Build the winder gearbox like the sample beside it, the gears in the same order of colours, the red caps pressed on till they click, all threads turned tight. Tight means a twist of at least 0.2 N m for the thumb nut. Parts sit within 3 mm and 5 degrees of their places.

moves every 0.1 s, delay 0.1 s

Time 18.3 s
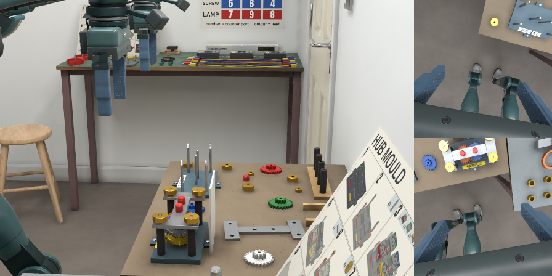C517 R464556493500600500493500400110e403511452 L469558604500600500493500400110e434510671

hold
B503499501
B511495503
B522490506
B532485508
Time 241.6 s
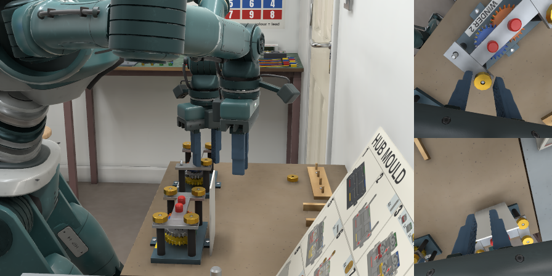C517 R517585493500600500476500403021e486515427 L502601551500600500577500564033e505512619

L500500500500442500500
L500500500500442500500
L500500500499442500500e500501502
L500500500499442500500
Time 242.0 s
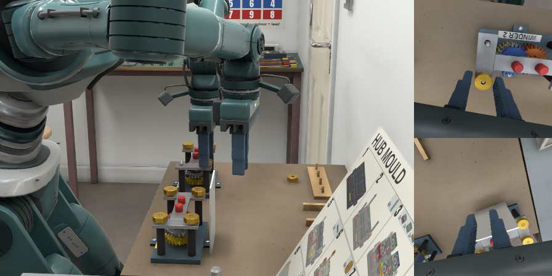C517 R517585493500600500476500403021e486515427 L502601551500600500510500600033e505512619

L500500500500441500500e500500499
L500500500500442500500
L500500500500446500467
L500500500500466501500
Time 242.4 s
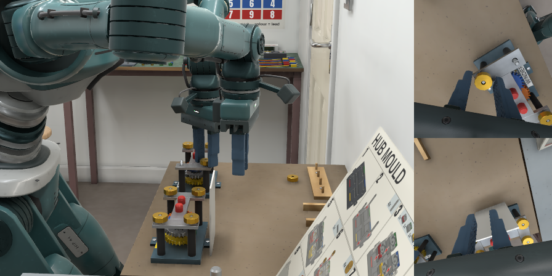C517 R517585493500600500476500403021e486515427 L502601551500600500429500570033e505512619

L500500500
hold
hold
hold
L500500500500524499500e500496498
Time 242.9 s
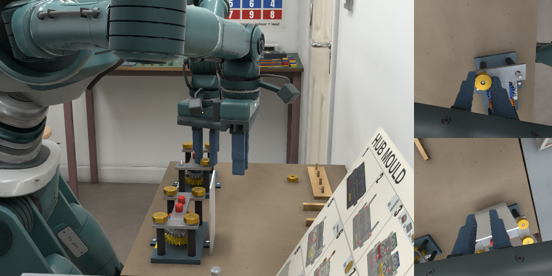C517 R517585493500600500476500403021e486515427 L502601551499600500411499546023e505513620

L500500500500549499500
L500500500500557500500
L500500500500557500500
L500500500500558500500e500498498
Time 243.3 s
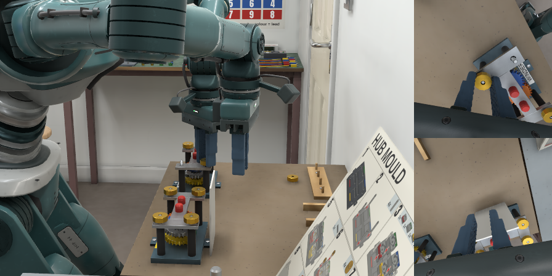C517 R517585493500600500476500403021e486515427 L502601551499600500451500587023e505513619

L500500500500557500500
L500500500500557500500
L500500500500558499500
L500500500500557499500e500497498
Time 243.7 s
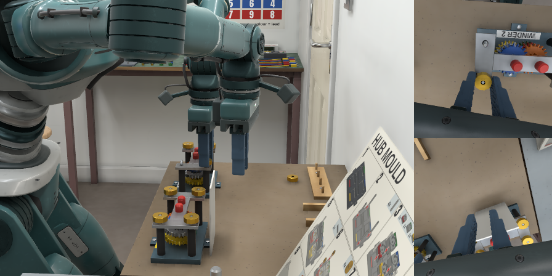C517 R517585493500600500476500403021e486515427 L502601551499600500536501593023e505512619

L500500500500558500500
L500500500501558500500
L500500500501557500500
L500500500500557500500
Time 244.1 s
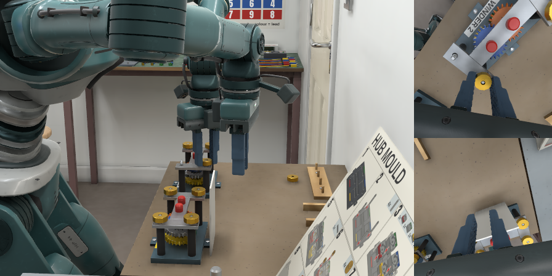C517 R517585493500600500476500403021e486515427 L502601551499600500595501531023e505511619

L500500500500557500500e500497499
L500500500500557500500
L500500500500557499500
L500500500500558499500
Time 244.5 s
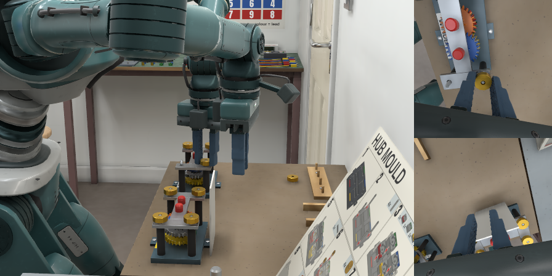C517 R517585493500600500476500403021e486515427 L502601551499600500585501448023e505511618

L500500500500558500500
L500500500500558500500
L501500500500557500500e499496498
L501500500500557500500
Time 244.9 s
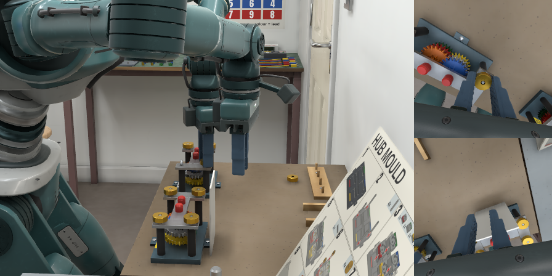C517 R517585493500600500476500403021e486515427 L502601551499600500513500401023e505511619

L500500500500557499500
L500500500500558499500
L500500500500557499500
L500500500500557500500e500496498
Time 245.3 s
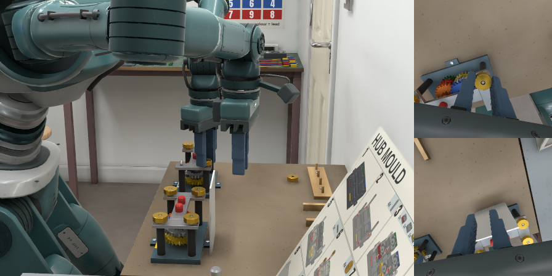C517 R517585493500600500476500403021e486516427 L502601551499600499424499435023e505511619

L500500500501555500500
L500500500501539499500
L500500500500519499510e500495496
L500500500500507499500
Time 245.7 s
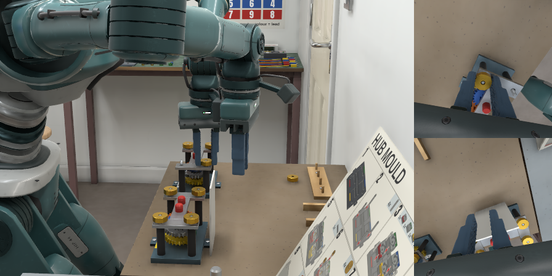C517 R517585493500600500476500403021e486515427 L502601551499600500400499496023e505509617

L500500500500498500500e500503501
L500500500500477500500e500506503
L501500500500456500500
L500500500500447500500
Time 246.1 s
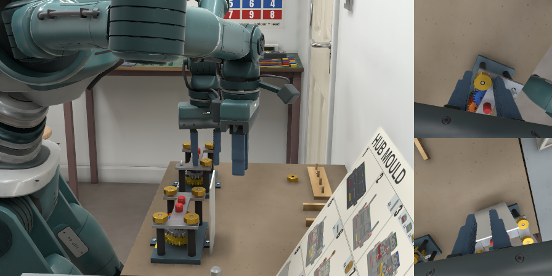C517 R517585493500600500476500403021e486515427 L502601551500600500403500475033e505510618

L500500500500445500500
L500500500499444500500e500499500
L500500500499443500500
L500500500500444501500
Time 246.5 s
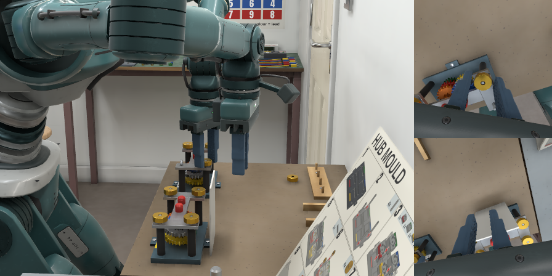C517 R517585493500600500476500403021e486515427 L502601551500600500454500411033e505510618

L500500500500443501500
L500500500500443500500e500499500
L500500500500444500500
L500500500500444500500
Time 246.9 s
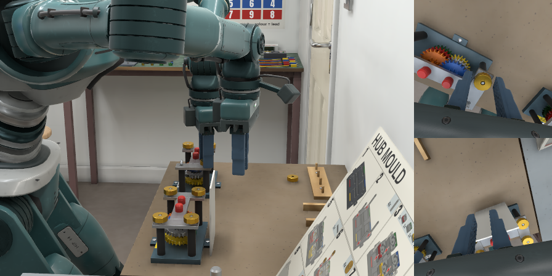C517 R517585493500600500476500403021e486515427 L502601551499600500528500404033e505511618

L500500500499444500500e500499501
L500500500499444500500
L500500500500444500500
L500500500500444500500
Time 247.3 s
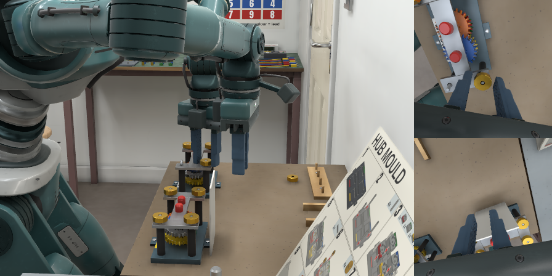C517 R517585493500600500476500403021e486515427 L502601551499600499591500459033e505511619

L500500500500443500500e500499499
L500500500500444500500
L500500500500444500500
L500500500500444500500e500501501
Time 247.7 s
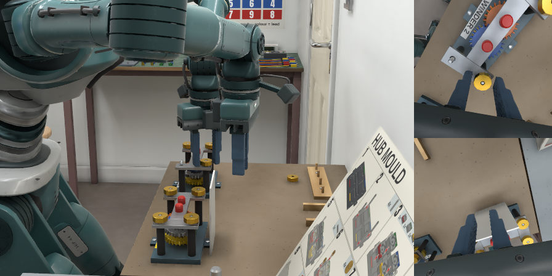C517 R517585493500600500476500403021e486515427 L502601551500600500586500552033e505512619

L500500500500444500500
L500500500500444500500
L500500500500444500500e500500500
L500500500499444500500
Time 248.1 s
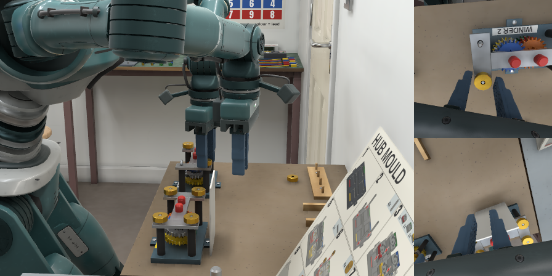C517 R517585493500600500476500403021e486515427 L502601551500600500527500596033e505513619

L500500500499443500500
L500500500500444500500e500500500
L500500500500448500467
L500500500500468500500
